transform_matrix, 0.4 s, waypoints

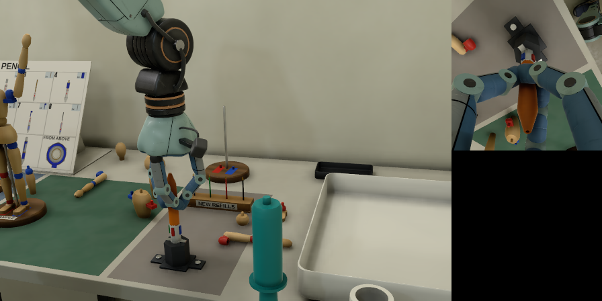R 349 -74 874, 0 0 -100, -63 77 0, 7, tips 0 -10 146, 6 -8 142, 3 14 138. Base. Camera -174 -542 1202, 78 54 -33, 56 -83 -4
matrix: -0.773 -0.634 -0.003 0.349 -0.634 0.773 -0.005 -0.074 0.005 -0.002 -1.000 0.874; gripper: 0.007; thumb: 0.000 -0.010 0.146; index: 0.006 -0.008 0.142; middle: 0.003 0.014 0.138
base: 0.000 0.000 0.000

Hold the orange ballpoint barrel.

matrix: -0.480 -0.877 0.002 0.353 -0.877 0.480 -0.002 -0.069 0.001 -0.002 -1.000 0.874; gripper: 0.025; thumb: 0.000 -0.021 0.147; index: 0.020 0.010 0.147; middle: -0.019 0.012 0.148
